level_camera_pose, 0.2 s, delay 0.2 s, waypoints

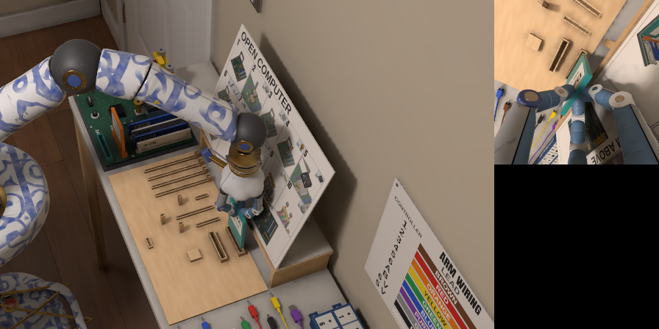R 73 1387 970, 0 100 0, 92 0 40, 2, tips 0 -11 145, 6 6 143, -5 6 144. Base. Camera 1516, 5 78 62, 100 -6 0
R518847492500600500592500540002t500500500i500500500m500500500 B500500500

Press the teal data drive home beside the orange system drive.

R516834495500600500592500540024t500527481i479481480m522479478
